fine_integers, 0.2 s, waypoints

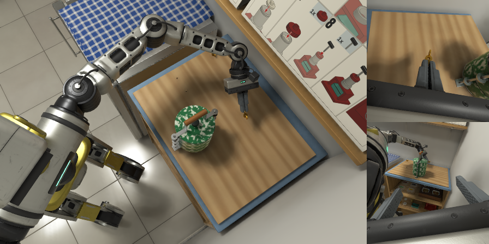R 180 -270 313, 41 90 -14, 87 -33 37, 110. L 513 450 107, 46 -61 -64, -80 -60 0, 3. Base. Camera 451 22 1055, -12 30 -95, 93 38 0
17955,-26994,31326,-14899,-14319,-16581,11000,51297,44995,10709,22783,-11460,10600,257,0,0,0

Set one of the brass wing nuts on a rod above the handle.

17944,-27002,31328,-14903,-14319,-16581,11000,48825,46334,14509,23540,-10458,10951,14,0,-2,2
